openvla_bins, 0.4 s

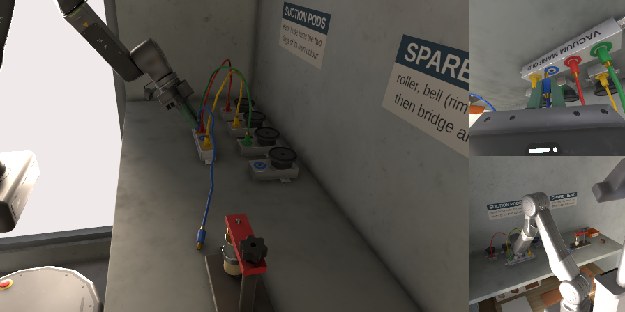R -115 -98 952, 54 81 24, 31 -46 83, 14. Base. Camera 483, 6 -86 -50

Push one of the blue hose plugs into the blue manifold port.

141 125 131 124 120 98 1 128 128 128
